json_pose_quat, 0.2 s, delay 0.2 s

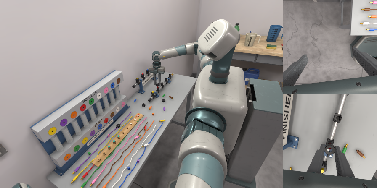R 510 -560 103, 0 0 -100, -100 0 0, 28. L 397 601 261, 0 0 -100, 0 -100 0, 128. Base. Camera 76 613 876, 38 -73 -57, -91 -40 -9
{"right": {"position": [0.510, -0.560, 0.103], "rotation": [0.001, 0.708, -0.706, -0.002], "gripper": 0.028}, "left": {"position": [0.397, 0.601, 0.261], "rotation": [0.000, 1.000, 0.001, -0.001], "gripper": 0.128}, "base": [0.000, 0.000, 0.000]}

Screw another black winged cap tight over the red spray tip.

{"right": {"position": [0.510, -0.559, 0.096], "rotation": [0.000, 0.708, -0.706, -0.003], "gripper": 0.018}, "left": {"rotation": [0.001, 1.000, 0.001, -0.001]}}
